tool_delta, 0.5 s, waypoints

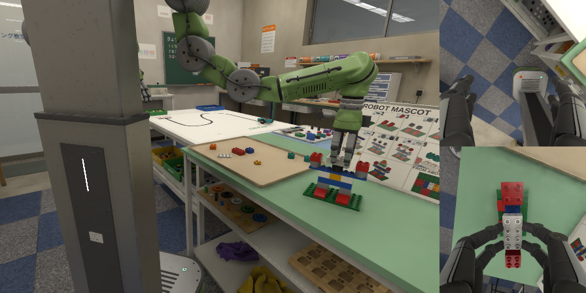R 370 238 655, 0 100 0, 57 0 82, 25, tips 18 -20 146, 18 21 146, -18 20 146, -18 -21 146. L -425 128 1182, 0 100 0, 96 0 -27, 126, tips 18 74 147, 18 -74 147, -18 -74 147, -18 74 147. Base. Camera 369, 0 30 95, 100 -1 0

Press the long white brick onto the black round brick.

R504499514500500500485t500522490i500467485m500467484r500533484 L500500500 B500500500
